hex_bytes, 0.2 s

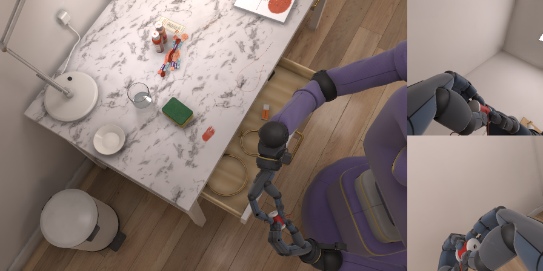R 104 986 138, 45 39 -80, -89 15 -43, 15, tips 18 20 106, 26 51 108, 7 51 108. L 119 999 115, -46 -38 80, 71 37 59, 7, tips 19 -25 106, 26 -48 106, 7 -48 105. Camera 1976, -7 94 34, 100 7 0

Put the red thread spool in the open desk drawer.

800800800800800800FEA8008008008008008008008008008008008008008008008FE7F39438268006E282580072280B
